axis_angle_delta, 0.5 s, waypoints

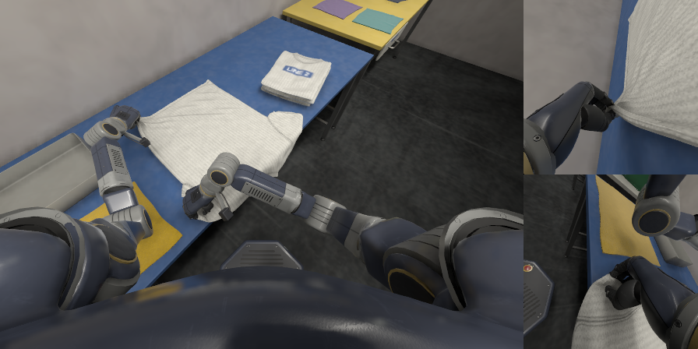R 261 198 14, 0 0 -100, -34 94 0, 2, tips 17 46 119, 22 63 125, 4 63 124, -13 61 122, -28 63 109. L 636 544 47, 39 47 -79, -92 26 -30, 0, tips 15 -50 120, 20 -60 126, 3 -54 124, -13 -51 122, -27 -53 109. Base. Head 0 62. Camera 97 2 602, 47 0 -88, 0 -100 0

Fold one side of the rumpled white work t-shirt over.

right position: 0.1 -0.5 -0.3; rotation: -0.98 -0.03 0.21 0.4; gripper: 0.0; thumb: 0.3 2.8 -1.5; index: -0.2 -2.4 -0.9; middle: 0.1 -1.3 -0.4; ring: 0.0 -0.5 -0.1; little: 0.0 -0.5 0.0
left position: 0.0 0.0 0.0; rotation: 0.07 -0.23 -0.97 0.4; thumb: 0.6 -2.8 -1.8; index: -0.1 2.8 -1.3; middle: 0.2 1.1 -0.6; ring: 0.0 0.0 0.0; little: 0.0 0.0 0.0
base: 0.0 0.0 0.0
head: 0.0 -0.1
